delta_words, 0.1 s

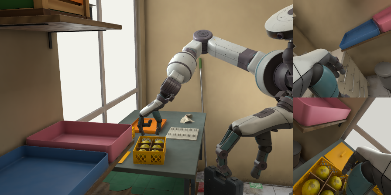R 8 442 1332, 4 100 0, -100 4 5, 32, tips 21 21 153, 21 94 154, 9 54 93. L 221 301 613, -20 98 -4, 96 21 18, 59, tips 21 -18 154, 34 -97 155, 9 -98 155. Base. Camera 574, 0 19 98, 100 2 0

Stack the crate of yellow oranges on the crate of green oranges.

R down 6 away 3 cw 4 tipleft 1 open 1t500500500i500500500m500500500 L right 0 open 1t500500500i500499500 B500500500
